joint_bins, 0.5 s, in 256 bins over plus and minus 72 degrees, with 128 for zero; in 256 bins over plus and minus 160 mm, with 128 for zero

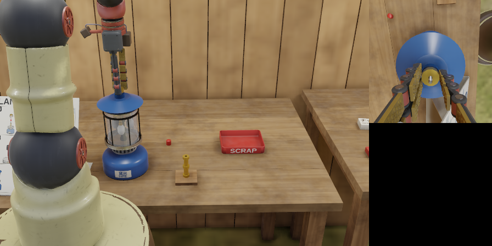R joints 2 11 24 92 0 52 87, 596 -17 298, 0 0 -100, -100 -2 0, 28. Torso joints 247. Base. Camera -600 -268 825, 88 4 -48, 4 -100 -1

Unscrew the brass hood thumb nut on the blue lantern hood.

128 128 128 127 128 129 23 37 128 128 128 128
